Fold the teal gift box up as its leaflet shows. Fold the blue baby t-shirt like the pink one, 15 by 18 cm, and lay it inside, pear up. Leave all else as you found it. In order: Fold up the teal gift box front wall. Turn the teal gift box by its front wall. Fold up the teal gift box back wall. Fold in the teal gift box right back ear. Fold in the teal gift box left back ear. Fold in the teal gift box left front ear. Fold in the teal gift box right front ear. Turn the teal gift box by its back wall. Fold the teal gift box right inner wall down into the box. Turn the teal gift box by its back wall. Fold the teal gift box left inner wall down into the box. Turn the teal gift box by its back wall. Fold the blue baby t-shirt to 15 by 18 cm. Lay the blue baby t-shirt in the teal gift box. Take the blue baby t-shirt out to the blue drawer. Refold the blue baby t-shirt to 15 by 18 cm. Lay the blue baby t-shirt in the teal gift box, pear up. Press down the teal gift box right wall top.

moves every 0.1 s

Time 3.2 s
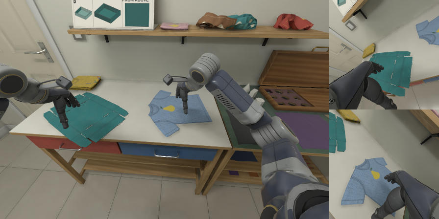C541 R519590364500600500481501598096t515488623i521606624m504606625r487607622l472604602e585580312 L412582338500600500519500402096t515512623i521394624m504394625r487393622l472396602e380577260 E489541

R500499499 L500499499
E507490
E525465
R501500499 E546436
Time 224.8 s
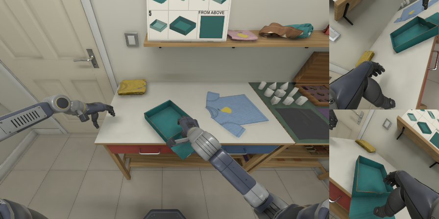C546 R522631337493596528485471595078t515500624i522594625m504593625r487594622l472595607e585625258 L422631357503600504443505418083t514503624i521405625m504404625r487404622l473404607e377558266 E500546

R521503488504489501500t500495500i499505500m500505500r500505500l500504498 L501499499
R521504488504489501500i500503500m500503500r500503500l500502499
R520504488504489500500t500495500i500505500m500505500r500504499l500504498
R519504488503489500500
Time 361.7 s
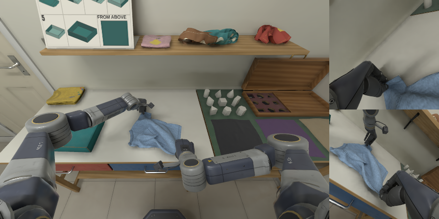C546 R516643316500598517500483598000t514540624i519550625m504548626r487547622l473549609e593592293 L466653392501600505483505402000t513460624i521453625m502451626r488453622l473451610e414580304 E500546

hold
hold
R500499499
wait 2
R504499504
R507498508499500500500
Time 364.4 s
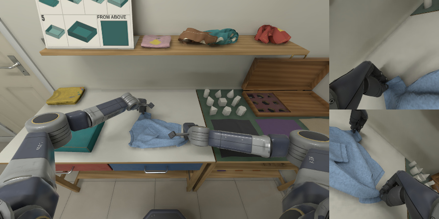C546 R529654344500600503500497600000t514540624i519550625m504548626r487547622l473549609e602584290 L466653392501600505483505402000t513460624i521453625m502451626r488453622l473451610e414580304 E500546

hold
hold
R500500499
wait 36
L501499503500501500500
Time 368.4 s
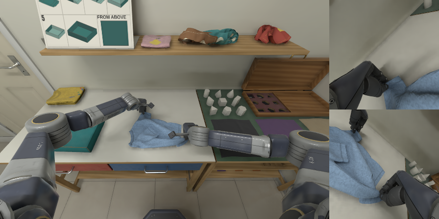C546 R529654344500600503500497600000t514540624i519550625m504548626r487547622l473549609e602584290 L466653392501600505482505402000t513460624i521453625m502451626r488453622l473451610e414580304 E500546

L502500507500502500500
L503500509500503500500
L503500509500503500500
L503500509500503500500
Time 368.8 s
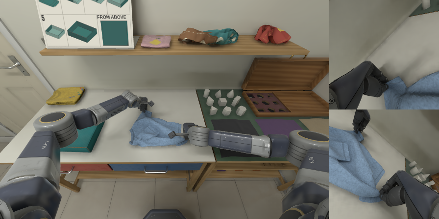C546 R529654344500600503500497600000t514540624i519550625m504548626r487547622l473549609e602584290 L467654396501600505478505403000t513460624i521453624m502451626r488453622l473451610e418581305 E500546

L503500508501503500500
L501499505
hold
hold
hold
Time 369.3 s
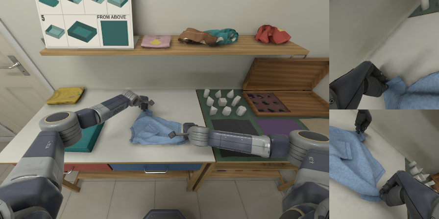C546 R529654344500600503500497600000t514540624i519550625m504548626r487547622l473549609e602584290 L468654399501600505476506403000t513460624i521453624m502451626r488453622l473451610e420581306 E500546

Lt506472486i498515492m503508495r500499500
Lt504483493i499505497m502502497r500495500l499495500
Lt502500499i500492500m501492499r500489500l498486501
Lt502509501i500486501m501488500r500487500l500486500
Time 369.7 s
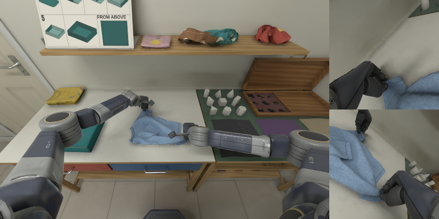C546 R529654344500600503500497600000t514540624i519550625m504548626r487547622l473549609e602584290 L468654399501600506476506403000t513459623i521447625m503445625r488446621l471442610e420581306 E500546

Lt502511502i500486501m501489500r500489500
Lt501510501l501496499
Lt500503500i500497500m500498500
Li500501500
Lm500501500
hold
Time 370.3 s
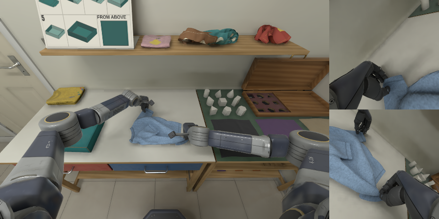C546 R529654344500600503500497600000t514540624i519550625m504548626r487547622l473549609e602584290 L468654399501600506476506403016t515469624i521438626m504437625r488437622l473435609e420581306 E500546

hold
R500498496504499500500 L503490497t500502500i500498500m500498500r500498500l500498500
R500497493508498501500 L506481495t500503500i500497500m500497500r500497500l500497500e497487503
R500496492510498501500 L511480493i500497500l500497500
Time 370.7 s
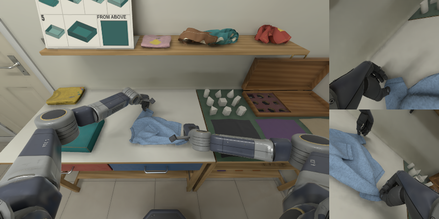C546 R529653343499599511498489599000t514540624i519550625m504548626r487547622l473549609e603586288 L470649397501600506476506403020t515471624i521436626m504435625r488435622l473433609e419579306 E500546

R499495491510498501500e505506491 L516484490499501500500t500503500i500497500m500497500r500497500l500497500
R499495491511497501500e505505491 L522488488
R499496491512497501500 L526490487500501500500t500502500i500498500m500498500r500498500l500498500
R499496491512497501500 L529492485500502500500
